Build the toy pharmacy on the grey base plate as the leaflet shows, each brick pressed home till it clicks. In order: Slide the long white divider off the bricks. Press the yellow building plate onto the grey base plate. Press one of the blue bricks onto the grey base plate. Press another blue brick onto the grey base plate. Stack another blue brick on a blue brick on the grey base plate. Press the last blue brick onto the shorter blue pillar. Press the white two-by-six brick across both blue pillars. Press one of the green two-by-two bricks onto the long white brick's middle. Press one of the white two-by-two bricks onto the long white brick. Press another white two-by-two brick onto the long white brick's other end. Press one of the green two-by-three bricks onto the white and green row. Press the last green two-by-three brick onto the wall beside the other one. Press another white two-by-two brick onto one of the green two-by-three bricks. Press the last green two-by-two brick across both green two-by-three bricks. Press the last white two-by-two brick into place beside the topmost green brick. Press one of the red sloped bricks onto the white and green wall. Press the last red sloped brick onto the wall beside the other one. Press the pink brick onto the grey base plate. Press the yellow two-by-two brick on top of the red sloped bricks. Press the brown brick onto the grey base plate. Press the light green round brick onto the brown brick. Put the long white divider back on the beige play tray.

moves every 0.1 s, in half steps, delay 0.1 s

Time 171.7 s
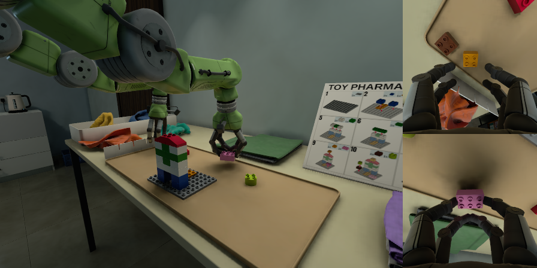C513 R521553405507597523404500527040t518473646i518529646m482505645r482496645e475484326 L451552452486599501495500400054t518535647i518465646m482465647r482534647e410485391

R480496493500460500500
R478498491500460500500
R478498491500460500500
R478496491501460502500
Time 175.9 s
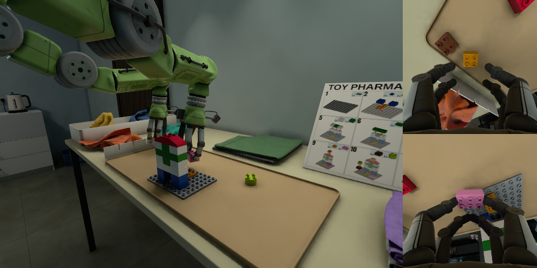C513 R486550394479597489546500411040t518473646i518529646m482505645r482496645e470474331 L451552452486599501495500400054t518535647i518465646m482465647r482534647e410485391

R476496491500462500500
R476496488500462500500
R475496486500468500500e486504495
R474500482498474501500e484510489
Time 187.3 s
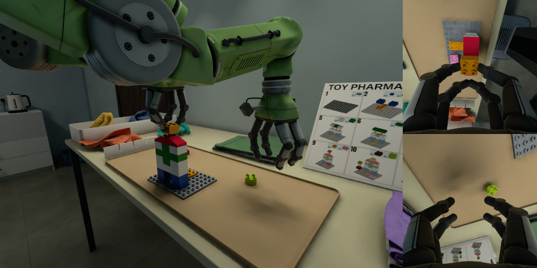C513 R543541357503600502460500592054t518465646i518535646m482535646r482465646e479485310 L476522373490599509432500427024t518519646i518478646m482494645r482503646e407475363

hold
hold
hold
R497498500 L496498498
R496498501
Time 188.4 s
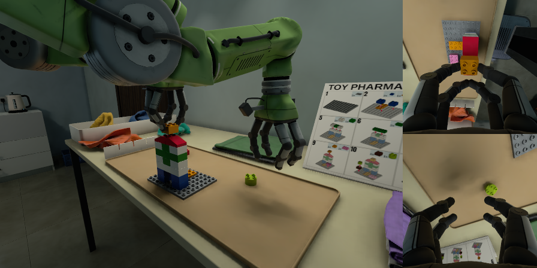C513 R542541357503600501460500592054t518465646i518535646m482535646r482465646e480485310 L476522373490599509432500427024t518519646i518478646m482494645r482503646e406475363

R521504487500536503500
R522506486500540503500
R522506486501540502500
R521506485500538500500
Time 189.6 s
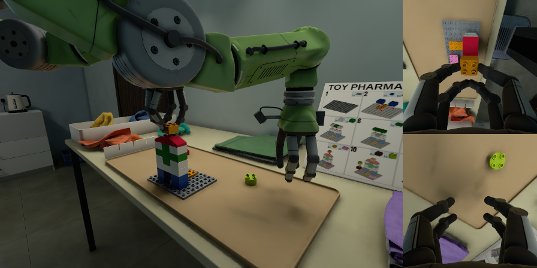C513 R552547352500600500513500599054t518465646i518535646m482535646r482465646e486486311 L476522373490599509432500427024t518519646i518478646m482494645r482503646e406475363

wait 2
L494502499
L493506500
L494508499
L497506500
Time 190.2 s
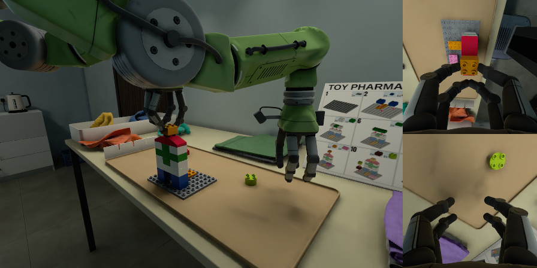C513 R552547352500600500513500599054t518465646i518535646m482535646r482465646e486486311 L475523373490599509432500427024t518519646i518478646m482494645r482503646e406476363

L496504498
L494502499
L496502498
L498502497
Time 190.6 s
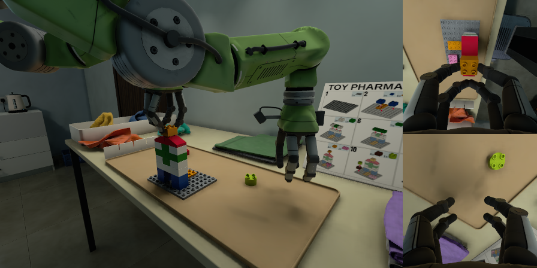C513 R552547352500600500513500599054t518465646i518535646m482535646r482465646e486486311 L475523373490599509432500427024t518518645i518478646m482494645r482503646e405476363

L500500500
L501500502
L500500503
L497500502
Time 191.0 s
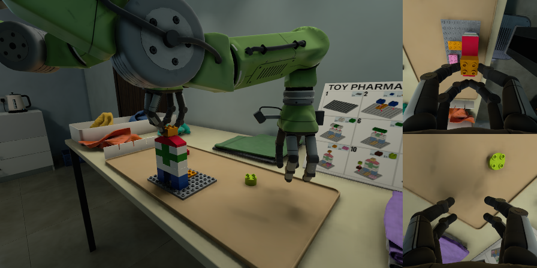C513 R552547352500600500513500599054t518465646i518535646m482535646r482465646e486486311 L475523373490599509432500427024t518519645i518478646m482494645r482503646e406476363

L496502501
L494502499
L494506499
L497510500
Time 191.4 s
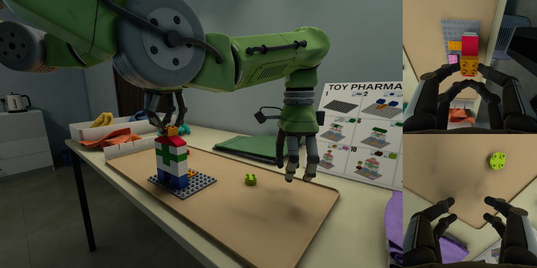C513 R552547352500600500513500599054t518465646i518535646m482535646r482465646e486486311 L475523373490599509432500427024t518518645i518478646m482494645r482503646e405476363

L497514500
L497516500
L497516500
L497516500
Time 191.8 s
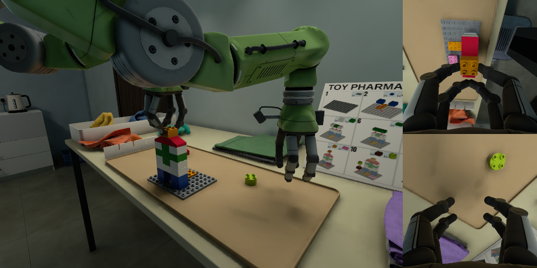C513 R551547352500600500513500599054t518465646i518535646m482535646r482465646e486486311 L475524373491599509432501427024t518518645i518478646m482494645r482503646e405477363

hold
hold
L496510501t500482493i500527489m500524486r500475485
L496504501t500499500i500500501m500501500r500499500
L497502500t500501500m500499500r500501500
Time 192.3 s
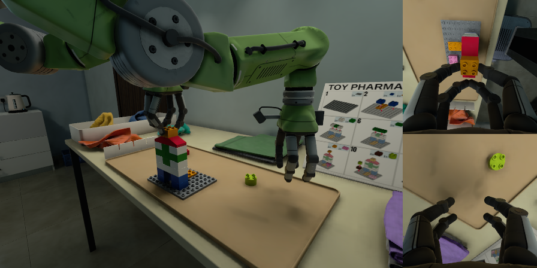C513 R552547352500600500513500599054t518465646i518535646m482535646r482465646e487486311 L475524373491599509432500427026t518520646i518478646m482493646r482504646e405477363

Lt500501500i500499500m500499500r500501500
L496500498t500501499i500499499m500499499r500501499
L496496498t500502499i500498499m500499499r500502499
L497488500t500506501i500495500m500491500r500509500
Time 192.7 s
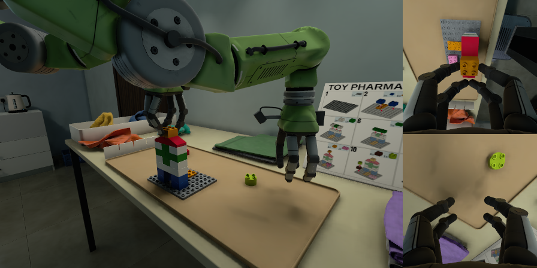C513 R552547352500600500513500599054t518465646i518535646m482535646r482465646e486486311 L475524373490599509432500427031t518522645i518475646m482491646r482506646e405476363

L498478501i500494500m500486500r500515500
L496464505500498500500t500503501i500497501m500488501r500515501
L496458515500496500500t500499501i500501501m500492501
L493470538500492500500t500497500i500504500r500506500
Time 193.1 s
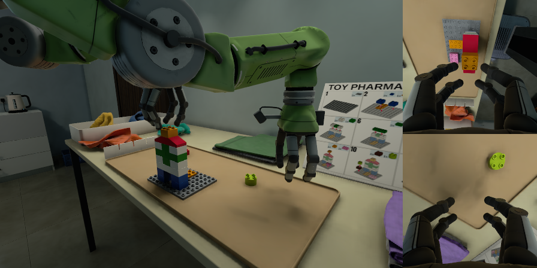C513 R552547352500600500513500599054t518465646i518535646m482535646r482465646e486486311 L475518374490599509433500426040t518527647i518471647m482478646r482521647e406472364

L489492563499488498500i500505500
L486514585498484497500i500504500
L484528599498482497500
L484536603498480497500
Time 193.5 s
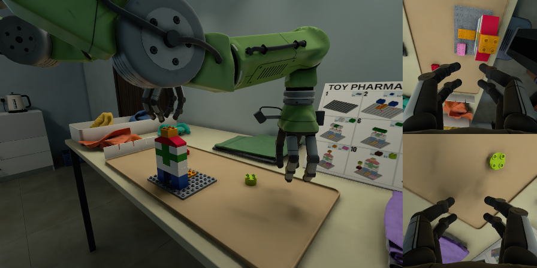C513 R552547352500600500513500599054t518465646i518535646m482535646r482465646e486486311 L473520390491599506441499419032t518524646i518476647m482476647r482524646e406474367

L484538603499480496500
L483542602501480494500
L483542602501480494500
L484542603499480496500
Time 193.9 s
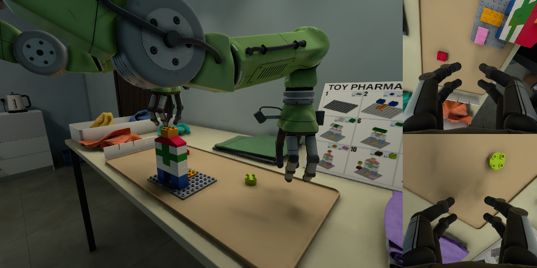C513 R552547352500600500513500599054t518465646i518535646m482535646r482465646e486486311 L470528412493600503454499411032t518524646i518476647m482476647r482524646e407479374

L484540603499480496500
L486542602501480494500
L486542602501480494500
L484542603501480494500
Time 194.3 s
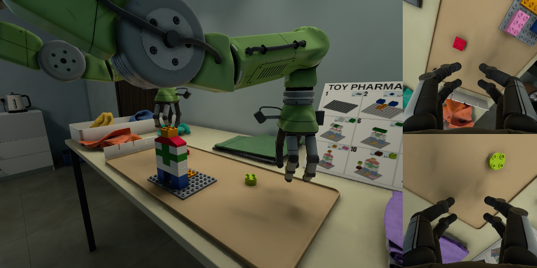C513 R552547352500600500513500599054t518465646i518535646m482535646r482465646e486486311 L467537433495600500467499406032t518524646i518476647m482476647r482524646e411481383

L484540603501480494500
L486538599501482494500
L489536593504482495500
L490534577504486495500
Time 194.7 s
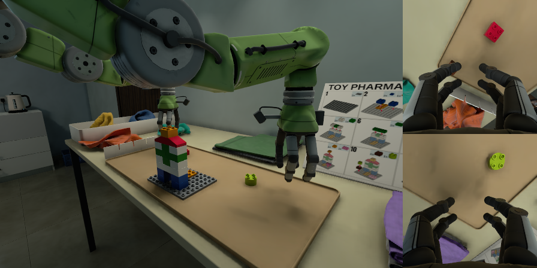C513 R552547352500600500513500599054t518465646i518535646m482535646r482465646e486487311 L464546454498600499480499402032t518524646i518476647m482476647r482524646e415481396

L492532556502490496500
L494526532502494499500
L498520514502496499500
L500510503
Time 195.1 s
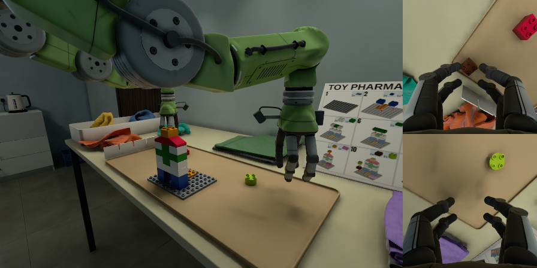C513 R552547352500600500513500599054t518465646i518535646m482535646r482465646e486487311 L463552463499600499486499401032t518524646i518476647m482476647r482524646e416480402

hold
hold
hold
Le499516498
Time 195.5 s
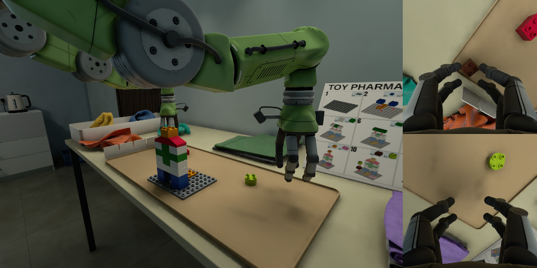C513 R552547352500600500513500599054t518465646i518535646m482535646r482465646e486486311 L463552463500600500486500401032t518524646i518476647m482476647r482524646e416481402

hold
L499506498t501496500i500505500m500505500r500496500
L499518498
L499526498t500496500i500505500m500505500r500496500
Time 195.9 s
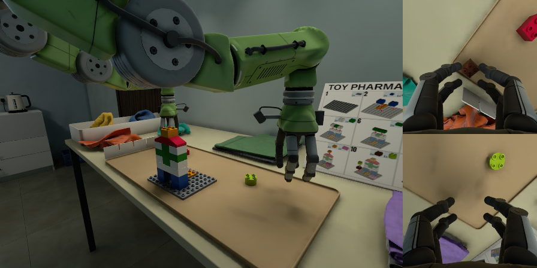C513 R552547352500600500513500599054t518465646i518535646m482535646r482465646e486486311 L463554463500600500486500401026t519521646i518479647m482479647r482522646e416482402

L499526498t500496500i500505500m500505500r500496500
L499520498t500496500i500505500m500505500r500496500
L499514498t500496500i500505500m500505500r500496500
L499508498t500496500i500505500m500505500r500496500
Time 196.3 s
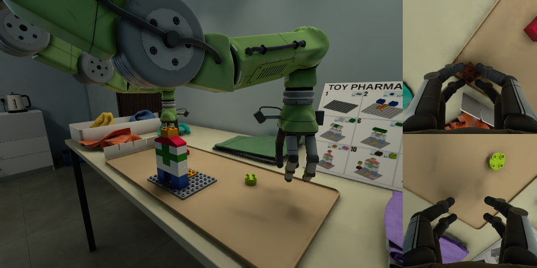C513 R552547352500600500513500599054t518465646i518535646m482535646r482465646e486486311 L463559463500600500486500401015t519516646i518485647m482485647r482517646e417483402

Lt500496500i500505500m500505500r500496500
Lt500496500i500501500m500506500r500496500
Lt500501500m500500499r500495500
L498494497t500493497i500512495m500511495r500491496
L499484496t500480490i500530484m500529484r500473486
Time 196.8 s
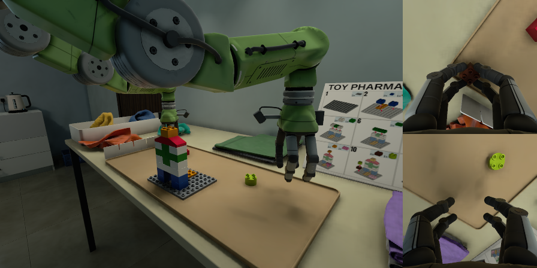C513 R552547352500600500513500599054t518465646i518535646m482535646r482465646e486487311 L463559463500600500486500401012t519514647i518487647m482487647r482514647e417483402

Re504496502 L505474486t500475487i500536478m500536478r500467480e498506491
L512470469500498500500m500533479
L524470445i500532480m500532481
L535476422500496500500t499475485i500536476m500535476r500464477
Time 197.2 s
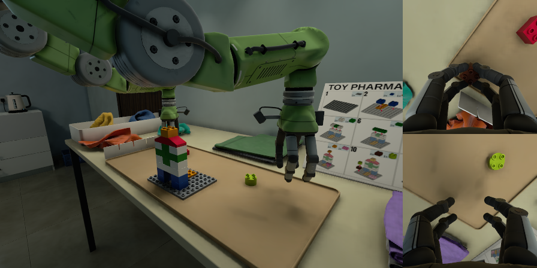C513 R552547352500600499513500599054t518465646i518535646m482535646r482465646e486486311 L465554459500600500487500401005t519511646i518490646m482491646r482512646e416485398

L541482408500494500500t499472482i500540471m500539472r500461472
L545486400500494500500t499469480i500543466m500542467r500457468
L546488397500496500500i500543467
L544492398498496501500t498470481
